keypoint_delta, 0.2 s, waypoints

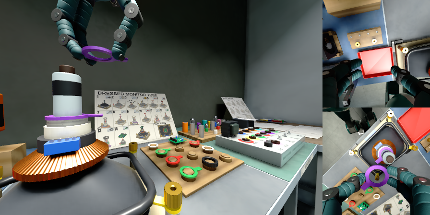R -89 -79 164, 0 100 0, -99 0 15, 37, tips 0 -27 145, 12 27 147, -12 27 147. L -361 -31 120, 0 100 0, 96 0 28, 53, tips 0 36 145, 12 -34 146, -12 -35 147. Base. Head -7 2. Camera 197, 0 4 100, 100 0 0

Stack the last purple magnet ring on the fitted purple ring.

R473511484485500503515500497t500509498i500493499m500494498 L500500500505501502496501499t500500500i500501500m500501500 B500500500 E500500
